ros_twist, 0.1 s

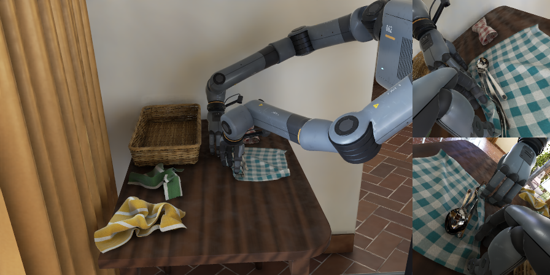R 579 -274 17, 1 1 -100, 5 100 1, 31, tips 17 23 124, 26 70 125, 6 71 124, -15 71 121. L 546 -123 29, 1 -1 -100, -10 99 -1, 32, tips 17 -22 124, 26 -70 125, 6 -71 125, -15 -71 121. Base. Camera 646 1064 648, -1 -92 -40, -100 3 -4

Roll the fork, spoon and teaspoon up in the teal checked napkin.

right_twist: {linear: {x: 0.001, y: -0.001, z: -0.006}, angular: {x: 0.00, y: 0.00, z: 0.00}}
right_gripper: {position: 0.031}
right_thumb: {thumb_x: 0.000, thumb_y: 0.000, thumb_z: 0.000}
right_index: {index_x: 0.000, index_y: 0.000, index_z: 0.000}
right_middle: {middle_x: 0.000, middle_y: 0.000, middle_z: 0.000}
right_ring: {ring_x: 0.000, ring_y: 0.000, ring_z: 0.000}
left_twist: {linear: {x: 0.000, y: 0.000, z: 0.000}, angular: {x: 0.00, y: 0.00, z: 0.00}}
left_gripper: {position: 0.032}
left_thumb: {thumb_x: 0.000, thumb_y: 0.000, thumb_z: 0.000}
left_index: {index_x: 0.000, index_y: 0.000, index_z: 0.000}
left_middle: {middle_x: 0.000, middle_y: 0.000, middle_z: 0.000}
left_ring: {ring_x: 0.000, ring_y: 0.000, ring_z: 0.000}
cmd_vel: {linear: {x: 0.000, y: 0.000}, angular: {z: 0.00}}
